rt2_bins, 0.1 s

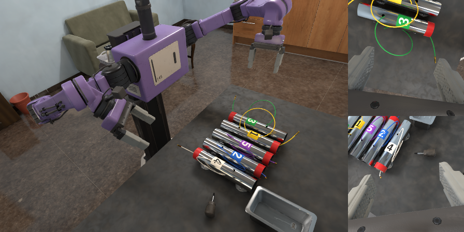R 411 -393 308, 58 40 -71, 57 -82 0, 94. L 535 133 290, 2 -26 -97, -100 -6 0, 90. Base. Camera 801 -639 737, -55 52 -65, 76 64 -13

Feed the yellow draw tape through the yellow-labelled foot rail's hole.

1 128 128 128 128 128 128 0 128 128 128 128 128 128 12 128 128 128
